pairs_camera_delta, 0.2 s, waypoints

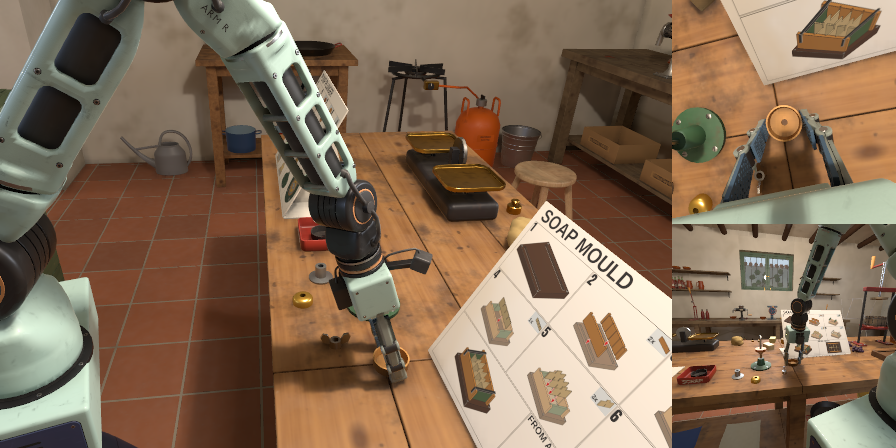R 83 203 795, 27 82 51, 21 47 -86, 55. Camera 577, 3 -88 -47

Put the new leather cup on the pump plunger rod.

position x=+0 y=-1 z=+0 rotation rx=+0.0 ry=+0.1 rz=-0.1 grip=-9
